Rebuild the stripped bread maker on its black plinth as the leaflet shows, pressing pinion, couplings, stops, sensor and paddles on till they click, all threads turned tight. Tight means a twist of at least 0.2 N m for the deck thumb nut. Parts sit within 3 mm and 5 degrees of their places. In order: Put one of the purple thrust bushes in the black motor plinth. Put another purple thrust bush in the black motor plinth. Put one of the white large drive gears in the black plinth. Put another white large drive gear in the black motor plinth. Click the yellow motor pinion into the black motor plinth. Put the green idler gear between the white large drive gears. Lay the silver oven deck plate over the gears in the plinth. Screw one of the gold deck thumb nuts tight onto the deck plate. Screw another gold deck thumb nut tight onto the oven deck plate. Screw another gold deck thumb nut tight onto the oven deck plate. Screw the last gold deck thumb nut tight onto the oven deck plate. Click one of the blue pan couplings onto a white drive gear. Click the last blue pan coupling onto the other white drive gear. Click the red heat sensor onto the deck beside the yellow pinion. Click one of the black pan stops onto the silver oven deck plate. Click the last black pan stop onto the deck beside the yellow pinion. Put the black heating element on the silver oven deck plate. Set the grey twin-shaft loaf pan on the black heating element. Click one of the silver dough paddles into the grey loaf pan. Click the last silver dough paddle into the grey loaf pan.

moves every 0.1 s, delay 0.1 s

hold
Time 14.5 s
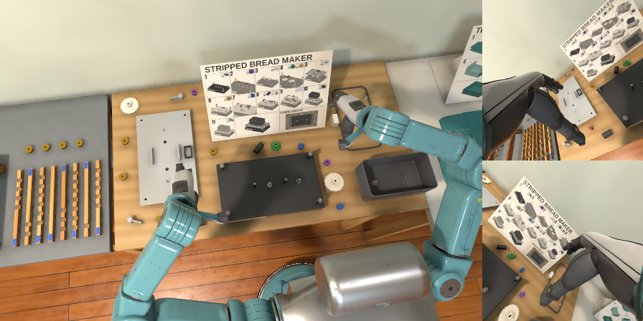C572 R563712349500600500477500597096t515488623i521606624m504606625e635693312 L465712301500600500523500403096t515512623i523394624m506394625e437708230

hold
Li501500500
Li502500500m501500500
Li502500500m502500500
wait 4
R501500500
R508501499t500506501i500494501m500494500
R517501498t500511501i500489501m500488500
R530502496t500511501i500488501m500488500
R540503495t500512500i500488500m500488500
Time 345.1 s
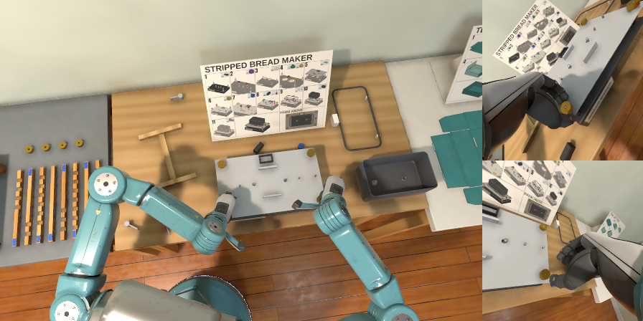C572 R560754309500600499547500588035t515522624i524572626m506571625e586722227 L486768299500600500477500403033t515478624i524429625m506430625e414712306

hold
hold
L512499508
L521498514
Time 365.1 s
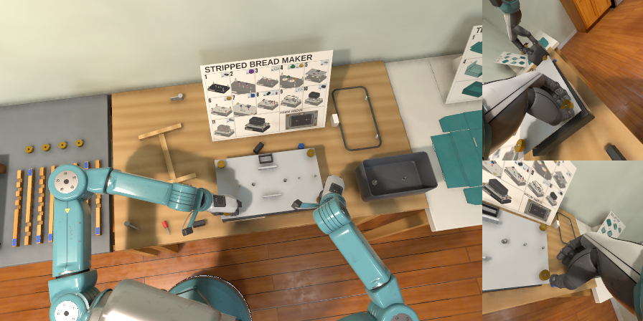C572 R560754310500600499547500588035t515522624i524572626m506571625e586722227 L485769300501600500401501487015t518468624i525437626m505440624e389714307

hold
hold
L500500500500500500500
hold
hold
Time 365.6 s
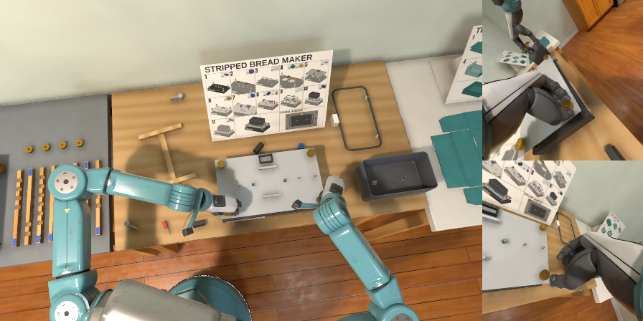C572 R560754309500600499547500588035t515522624i524572626m506571625e586722227 L485769300501600499401501486015t518468624i525437626m506439625e389714307

Lt490472487i496518493
L500500500500500500500t495481493i497513496m500507497
L501500499500495501500t497494498i499504499m500502499
L501500498500490501500t500501500i500499500m500499500
L501500498500492501500t500501500i500498500m500498500
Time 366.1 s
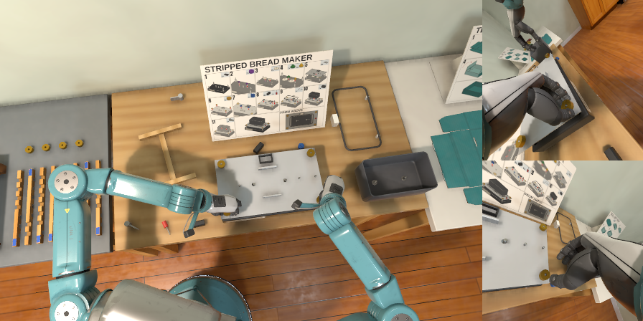C572 R560754309500600499547500588035t515522624i524572626m506571625e586722227 L485769300500600500403500478017t518470624i525436626m505439625e390713307

L501500498500497500500t500501500i500498500m500498500
Lt500502500i500497500m500498500
L500500499t500505500i500494500m501494500
Lt499509500i499493500m501491500
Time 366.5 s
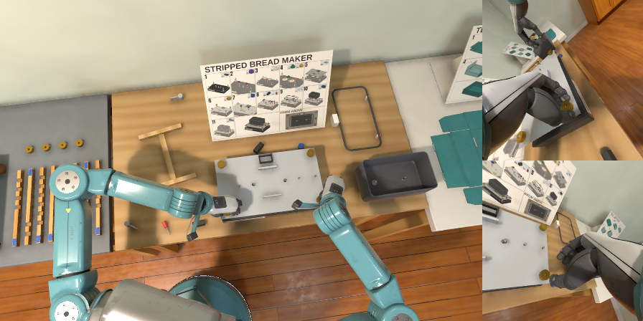C572 R560754309500600499547500588035t515522624i524572626m506571625e586722227 L485769299500600500403500475024t518473624i525432626m505435625e390713307

Lt498506500i499496499m501492500
Lt498503500m501497500
Lt499500500i499500499
Lm500501500
R503503500 L500495500
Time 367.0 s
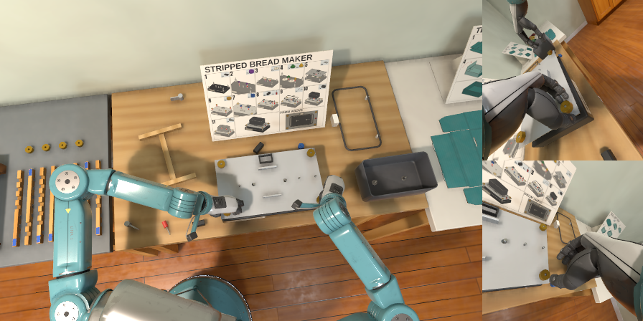C572 R560754309500600499547500588035t515522624i524572626m506571625e586722227 L485769299500600500403500475035t516478624i524429625m507428625e390713307

R507508500 L499488500
R514515499500501500500 L490481502
R522523498 L477478504
R527529498500502500500 L463483506t499500500e461492490
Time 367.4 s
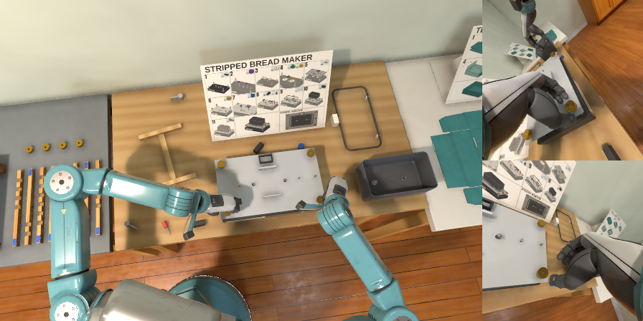C572 R566760309500600499547500588035t515522624i524572626m506571625e587724223 L481762300500600500403500475035t516478624i524428625m506428625e385710306

R531533498 L453492508e451499486
R531533499500502500500 L448498509e448505482
R529531499 L446500509e447507477
R521526498501501500500 L446500509
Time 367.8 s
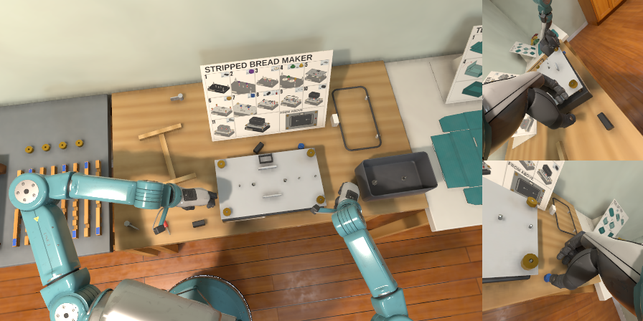C572 R578774309500600499550501587035t515522624i524572626m506571625e589729218 L460760304501600500403501475035t515478624i524428625m506428625e363711299

R511519499 L447500508
R505512500 L447500508
L447500509500500501500
L448500509
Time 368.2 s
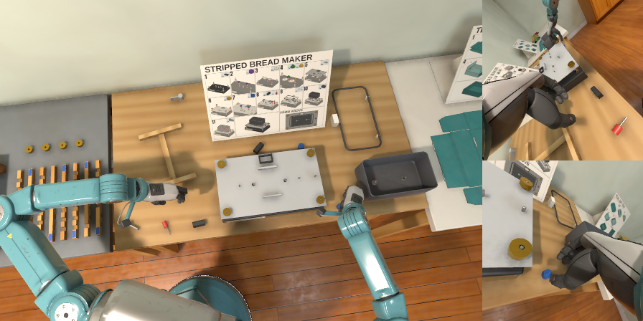C572 R582779308500600500550500587035t515522624i524572626m506571625e589730216 L437759307501600500403501475035t515478624i524428625m506428625e344716285

L451500508
L460500507
R500500500 L471500505
L484500503
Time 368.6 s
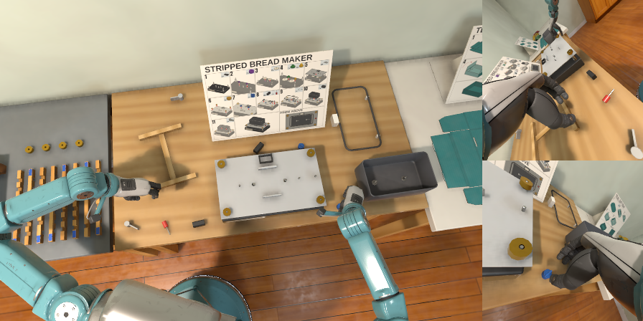C572 R581779308500600500550500587035t515522624i524572626m506571625e589730216 L420759310501600500403501475035t515478624i524428625m506428625e334720272

L494499502
L499500501
hold
hold
R500503500500498500500
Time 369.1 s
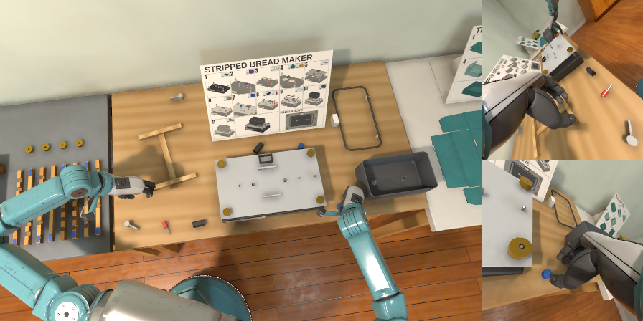C572 R582779308500600500550500587035t515522624i524572626m506571625e589730216 L418759311500600500403500475035t515478624i524428625m506428625e333720271

R500507499500495500500
R500511499500492500500
R500514499500491500500
R500519499500493500500
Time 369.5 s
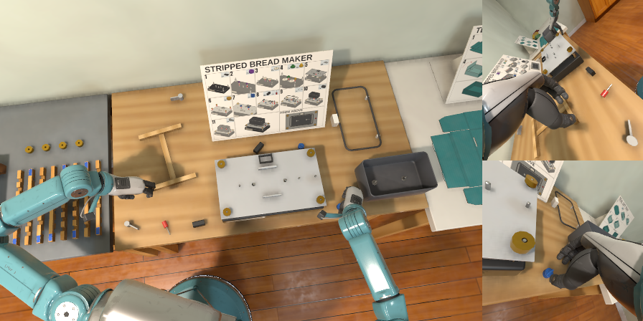C572 R581782308500600500543500591035t515522624i524572626m506571625e589731214 L419759311500600500403500475035t515478624i524428625m506428625e333720271

R501521499500496500500
R501517499500498500500
R500510500
R499505500
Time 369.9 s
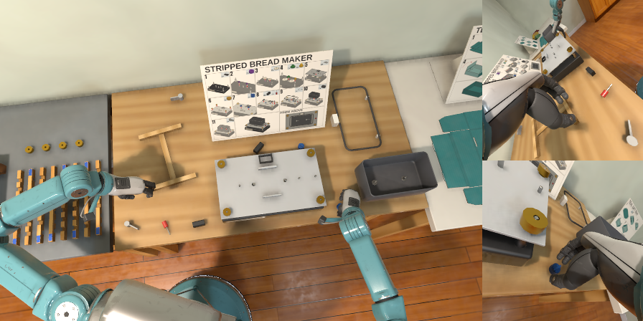C572 R582790308500600500537500593035t515522624i524572626m506571625e589733214 L419759311500600500403500475035t515478624i524428625m506428625e333720272

hold
hold
hold
Rt500504500i500494500m500495500
hold
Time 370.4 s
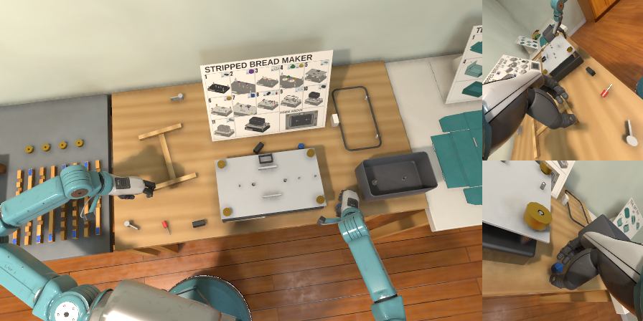C572 R581791308500600500537500593033t515523624i524571626m506570625e589733214 L419759311500600500403500475035t515478624i524428625m506428625e333720272

Rt500504500i500494500
Rt500504500i500494500m500495500
Ri500494500
Rt500504500i500494499m500495500
